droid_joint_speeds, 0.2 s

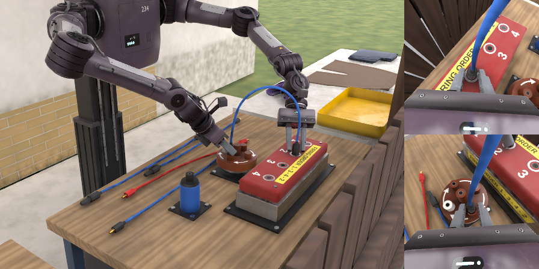R joints 86 42 -116 104 -20 -8 84, 521 -21 961, 34 58 -74, 86 -50 0, 26. L joints 83 27 -107 59 -28 22 73, 701 74 980, 34 -60 -73, -87 -49 0, 29. Torso joints 828. Base. Camera 1111 -1008 1534, -52 74 -42, 82 58 1

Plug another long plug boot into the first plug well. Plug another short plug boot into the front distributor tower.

[0.03, 0.05, 0.01, 0.06, -0.03, 0.00, 0.00, 0.76, 0.02, 0.05, 0.01, 0.06, -0.02, 0.00, 0.00, 0.68, 0.001, 0.000, 0.000, 0.00]
